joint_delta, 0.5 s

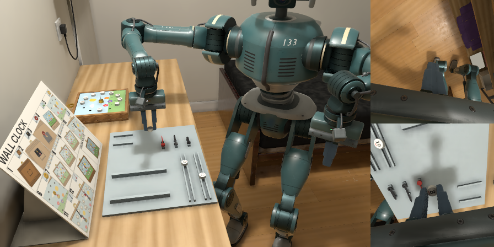R joints 106 61 -106 109 -83 85 10, 431 -289 105, 0 0 -100, 60 -80 0, 18. L joints 96 59 -86 111 97 -97 -132, 421 260 147, -1 0 -100, -8 -100 0, 0. Torso joints 320. Base. Camera 1197 288 690, -74 -43 -52, -48 87 -3

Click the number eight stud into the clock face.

R510752519519453570280482 B500500500
